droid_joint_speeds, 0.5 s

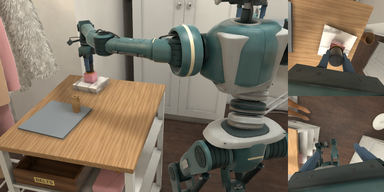R joints 145 54 -113 114 -53 98 -123, 347 -230 352, 0 0 -100, 0 -100 0, 110. L joints 85 54 -85 46 -93 89 -126, 540 528 112, 0 -1 -100, 89 -46 0, 37. Torso joints 351. Base. Camera -842 573 700, 85 -21 -49, -24 -97 0

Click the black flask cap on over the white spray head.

[0.00, 0.01, 0.00, 0.01, 0.00, 0.00, 0.00, 0.00, 0.03, 0.01, 0.00, 0.02, -0.01, 0.03, 0.01, 0.76, 0.001, 0.000, 0.000, 0.000]
